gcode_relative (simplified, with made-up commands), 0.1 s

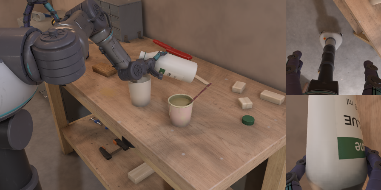R 485 -332 172, 85 -49 -20, -3 34 -94, 69, tips 0 -37 96, 8 43 96, -8 42 96. L 275 -26 378, 0 0 -100, 0 -100 0, 83, tips 0 50 96, 8 -49 97, -8 -49 97. Camera -460 -430 600, 85 15 -51, 15 -99 -5

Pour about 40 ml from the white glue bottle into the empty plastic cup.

T1 G91 G1 X0.0 Y0.0 Z0.0 A0.0 B0.0 C0.0 S54.2
